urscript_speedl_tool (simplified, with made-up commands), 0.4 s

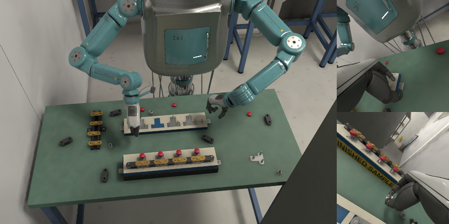R -139 1090 781, -1 100 0, -1 0 -100, 3, tips 15 34 124, 16 59 125, 7 45 63. L 199 1104 888, -3 100 -5, 79 0 -61, 20, tips 15 -22 124, 15 -70 125, 6 -43 74. Base. Camera 1170, 0 78 63, 100 1 0

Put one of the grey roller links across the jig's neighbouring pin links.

right: speedl(in_tool([0.174, -0.127, 0.000, 0.01, 0.00, -0.13]), a=5)
right: rq_move(255)
right: set_thumb([0.000, 0.000, 0.000])
right: set_index([0.000, 0.000, 0.000])
right: set_middle([0.000, 0.000, 0.000])
left: speedl(in_tool([0.140, 0.184, -0.006, -0.02, 0.05, -0.68]), a=5)
left: rq_move(211)
left: set_thumb([0.000, 0.000, 0.000])
left: set_index([0.000, 0.005, 0.000])
left: set_middle([0.000, 0.000, 0.000])
set_base([0.000, 0.000, 0.000])
